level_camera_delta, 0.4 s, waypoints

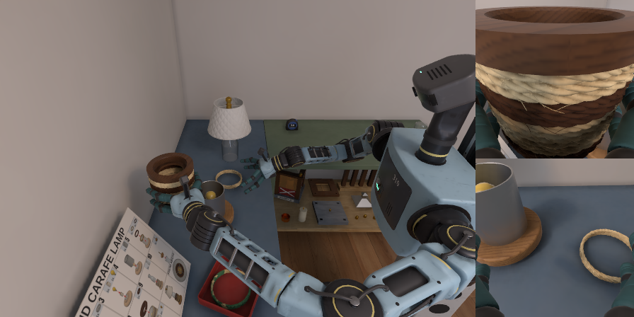R 18 701 882, -90 43 1, 2 1 100, 112, tips 18 -80 123, 19 80 123, -19 80 123, -19 -80 122. L -179 514 594, -51 18 84, 86 0 52, 112, tips 18 67 129, 19 -69 129, -19 -66 130, -19 66 130. Base. Camera 1559, 0 57 82, 100 1 0

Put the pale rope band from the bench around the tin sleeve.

R483520612502515521500i500500500m500500499r500500500 L500500500500500500493t500478506i500537507m499535505r499465505 B500500500
